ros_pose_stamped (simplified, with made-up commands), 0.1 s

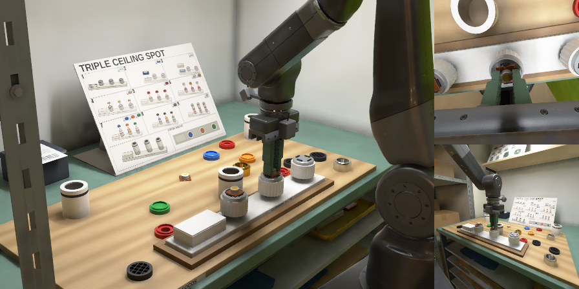R 416 -37 107, 0 0 -100, 4 -100 0, 16. Base. Camera -293 792 574, 68 -64 -36, -68 -73 1
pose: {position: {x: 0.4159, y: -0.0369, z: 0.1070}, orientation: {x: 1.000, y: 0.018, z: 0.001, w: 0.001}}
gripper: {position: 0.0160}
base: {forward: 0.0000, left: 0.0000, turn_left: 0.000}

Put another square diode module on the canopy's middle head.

pose: {position: {x: 0.4156, y: -0.0367, z: 0.1067}, orientation: {x: 1.000, y: 0.018, z: 0.000, w: 0.002}}
gripper: {position: 0.0320}
base: {forward: -0.0003, left: 0.0000, turn_left: 0.000}
